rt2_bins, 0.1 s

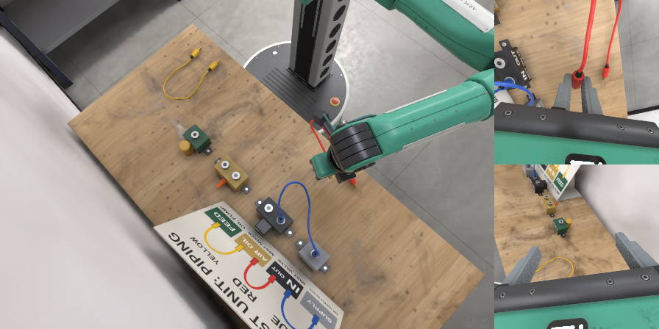R 479 -97 1181, 53 70 -48, 84 -37 39, 110. L 458 505 1016, -6 -12 -99, -90 43 0, 15. Base. Camera 734 588 1797, -18 -28 -94, -72 69 -7

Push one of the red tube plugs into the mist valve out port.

0 128 128 128 128 128 128 0 131 121 129 124 131 114 255 128 128 128
